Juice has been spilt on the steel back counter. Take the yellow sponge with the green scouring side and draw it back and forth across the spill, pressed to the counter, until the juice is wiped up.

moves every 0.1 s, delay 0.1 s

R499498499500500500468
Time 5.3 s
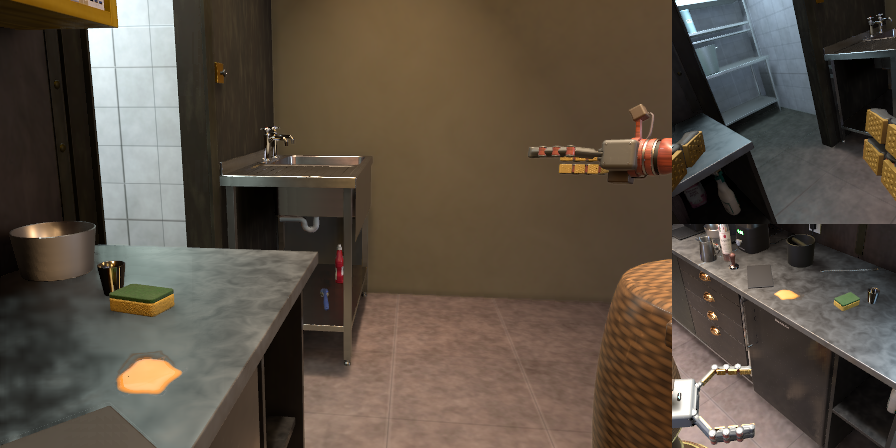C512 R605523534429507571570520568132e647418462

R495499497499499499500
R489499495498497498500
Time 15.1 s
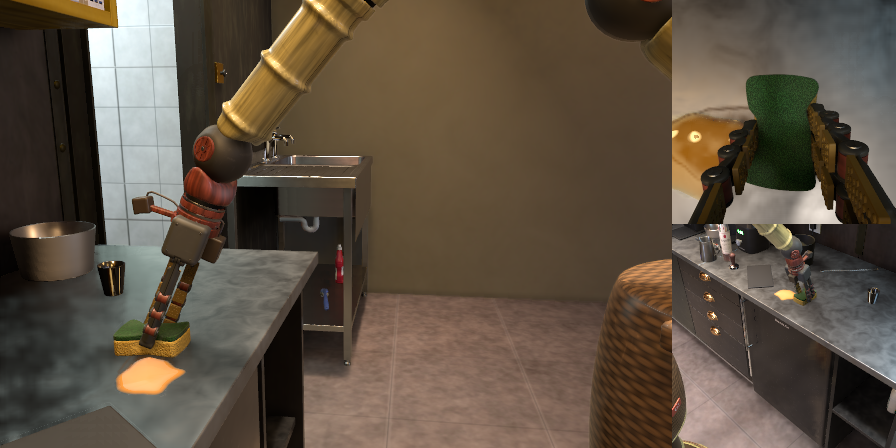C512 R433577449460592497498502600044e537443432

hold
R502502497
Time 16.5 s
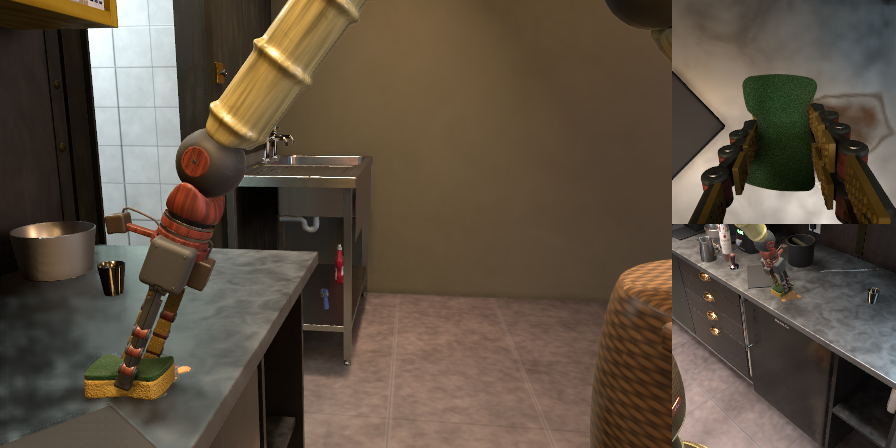C512 R436578421461592497498502600044e537439416

R503501550
R503501548
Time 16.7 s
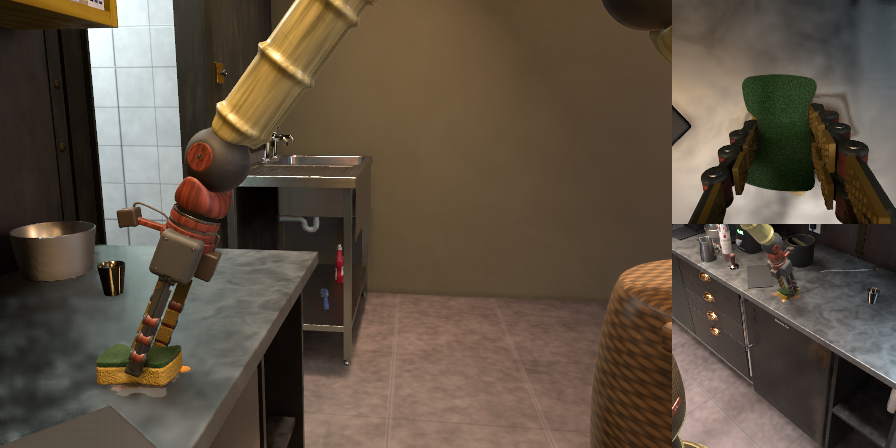C512 R436578431461592497498503600044e537439421

R503501540
R504501527
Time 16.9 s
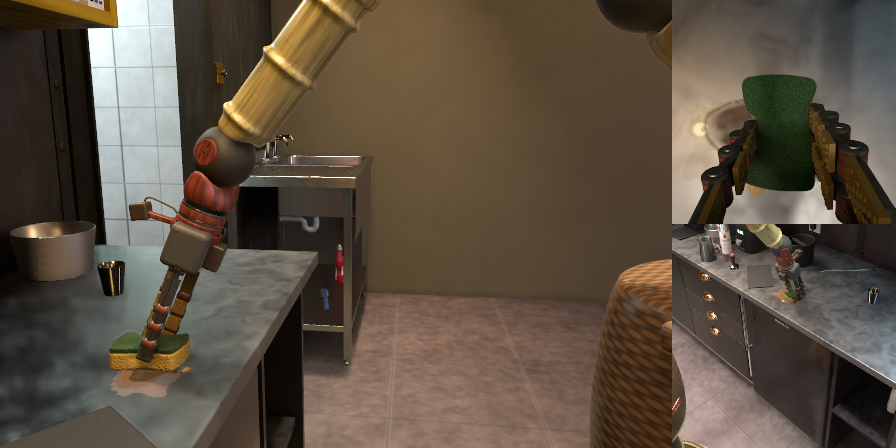C512 R436578441461592497498503600044e537440426

R504501506
R504501485
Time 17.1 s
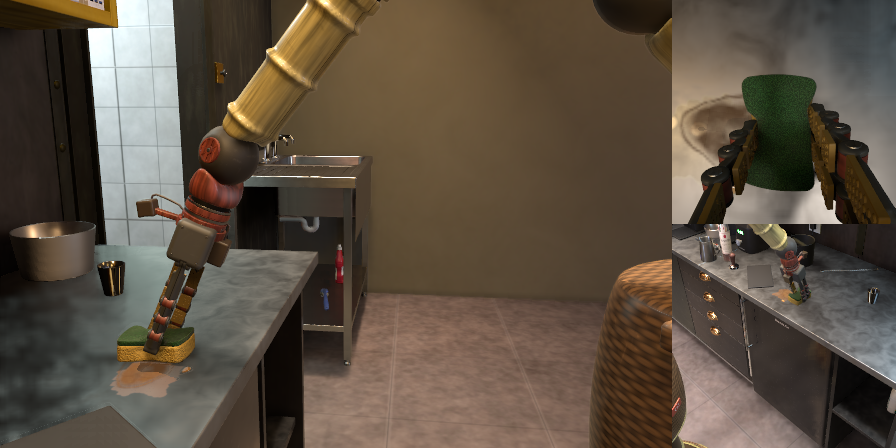C512 R436578446461592496498503600044e538441430

R505501467
R506501455
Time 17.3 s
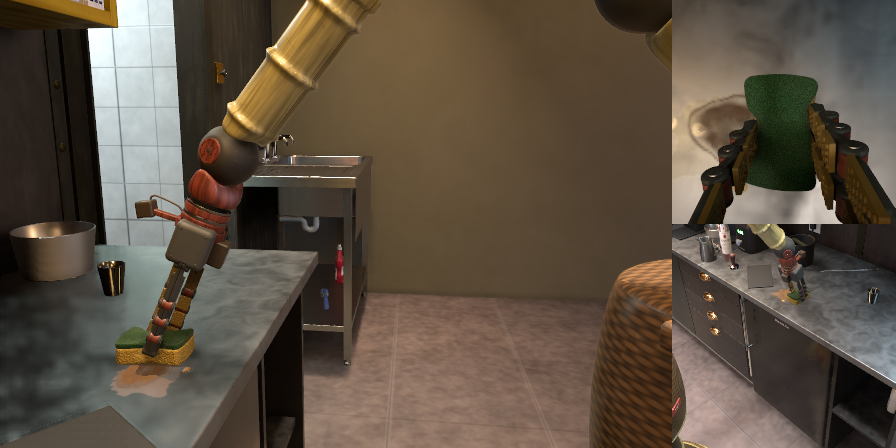C512 R437578441460592497498503600044e538440428

R506501450
R506501452
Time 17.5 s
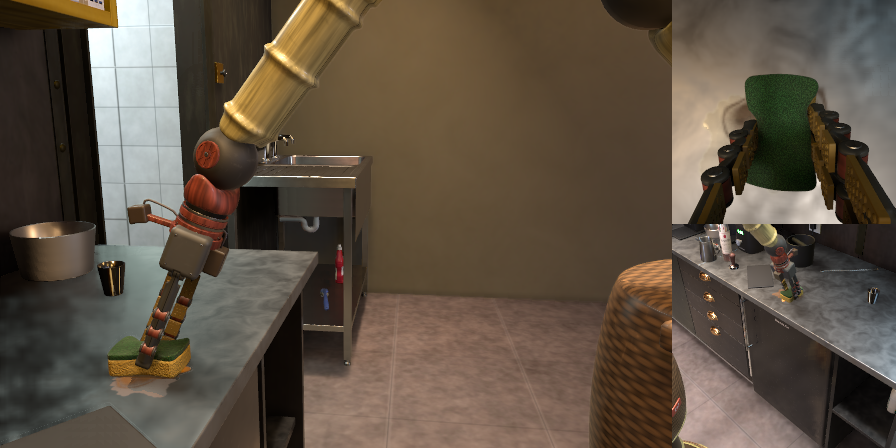C512 R437578431460592497498502600044e538439423

R505501461
R505501473
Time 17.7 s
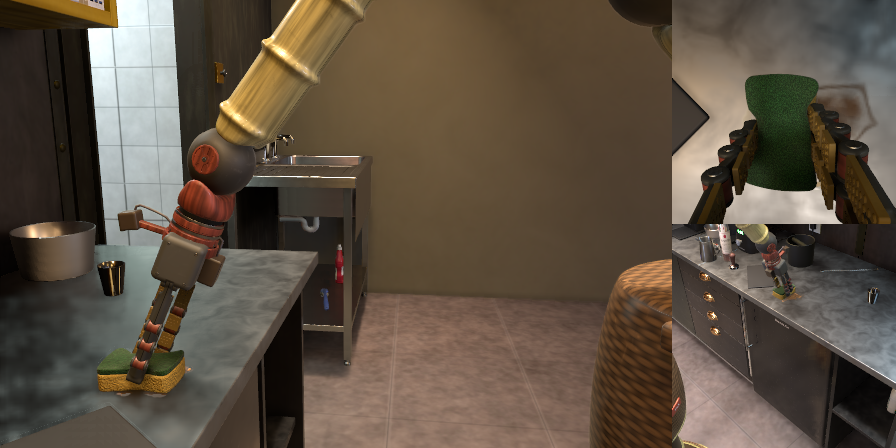C512 R438578422460592498498502600044e538438418

R504501495
R503501515
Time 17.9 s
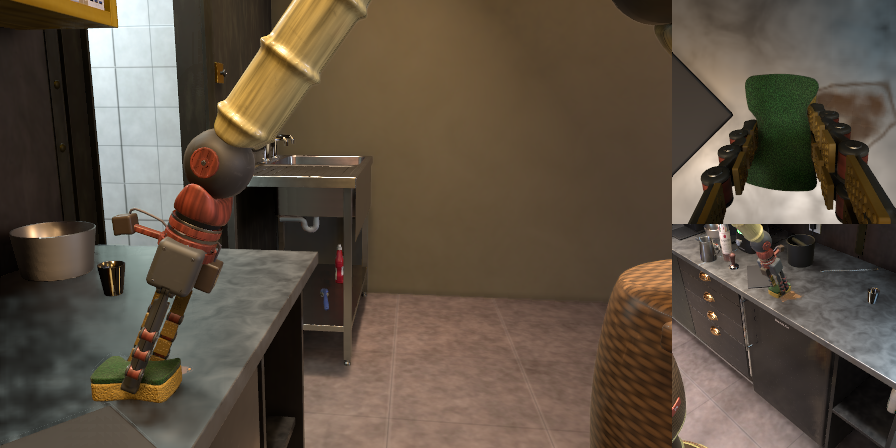C512 R439578417460592498498502600044e538437415

R503501533
R503501544
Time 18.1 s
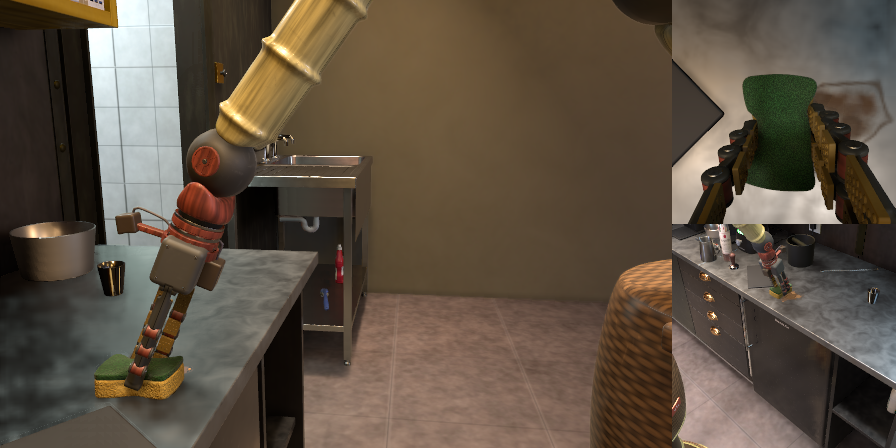C512 R439578422461592497498502600044e538437416

R503501549
R503501548
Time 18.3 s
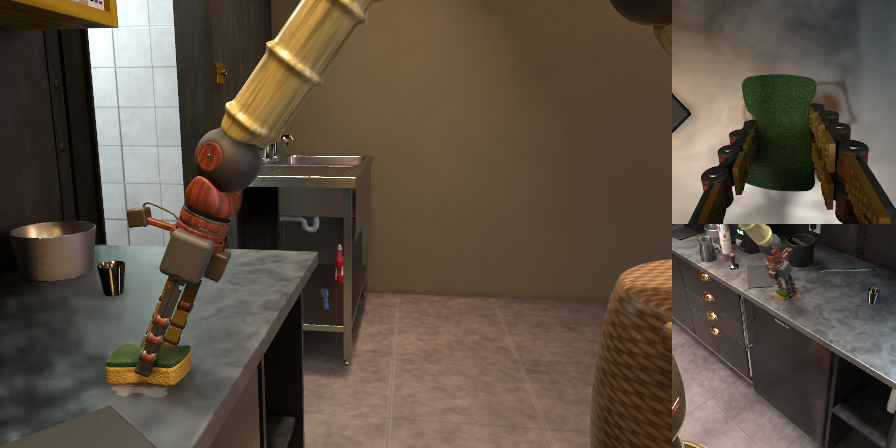C512 R439578431461592497498503600044e539438421

R503501540
R504501527
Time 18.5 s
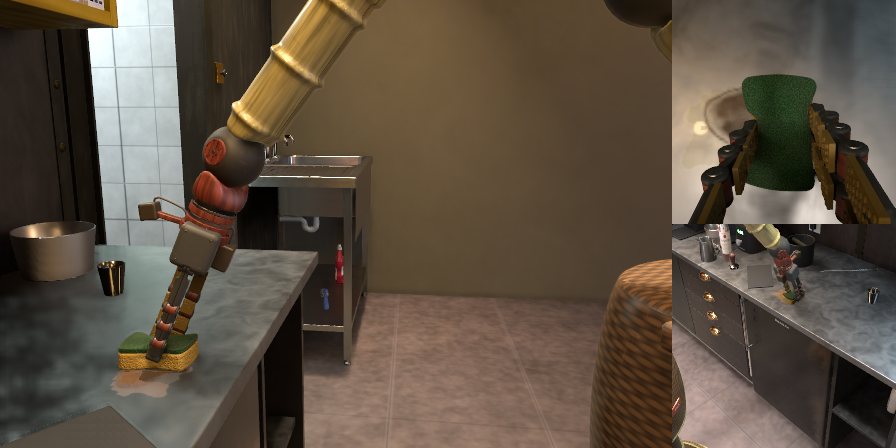C512 R439578441461592497498503600044e539439426

R504501505
R504501485
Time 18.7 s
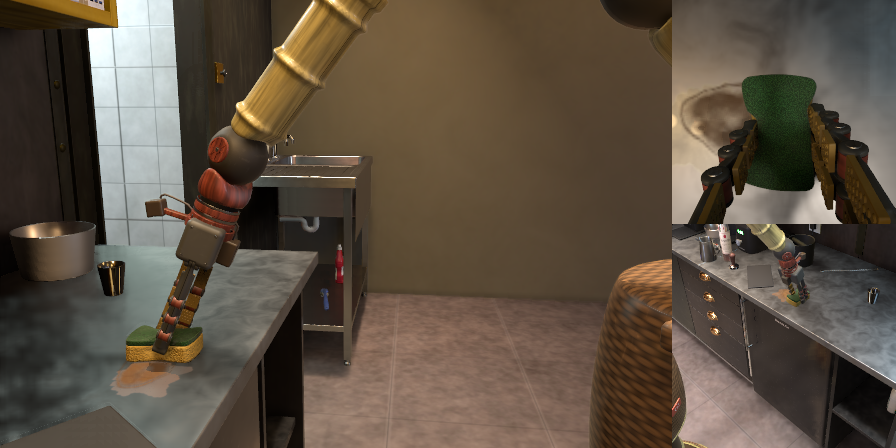C512 R439578446461592496498503600044e539439430

R505501467
R506501455
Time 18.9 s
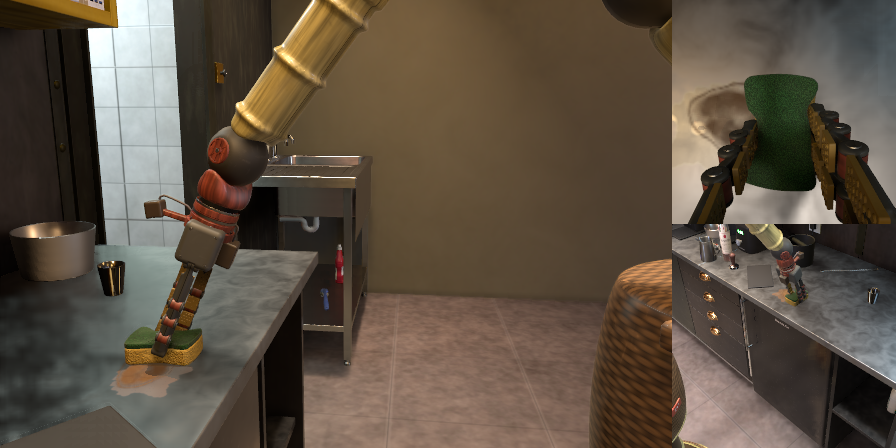C512 R440578441460592497498503600044e539439428

R506501451
R506501452
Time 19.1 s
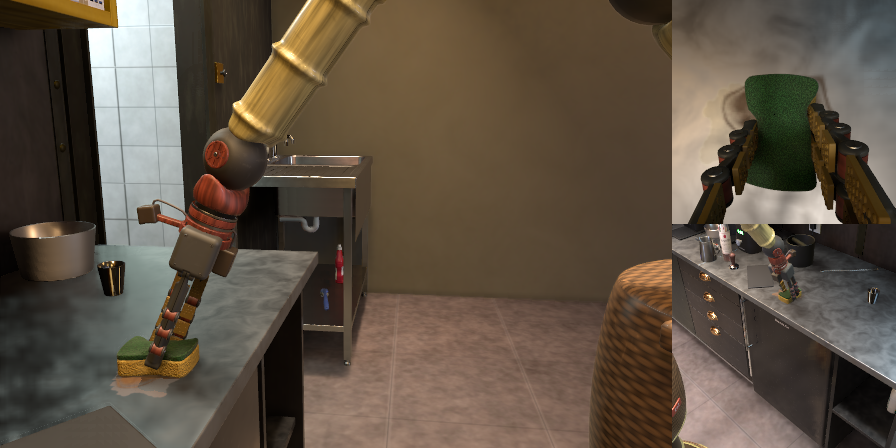C512 R441578431460592497498502600044e539438423

R506501461
R505501473
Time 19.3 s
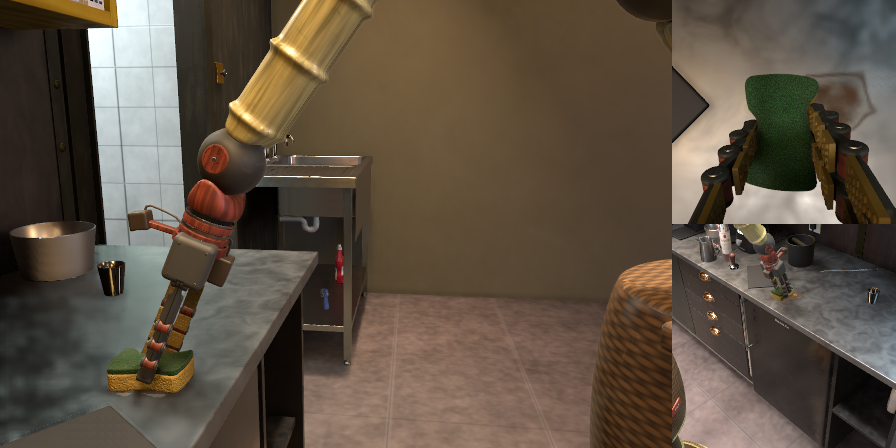C512 R441578422460592498498502600044e539436418

R503501495
R502501516
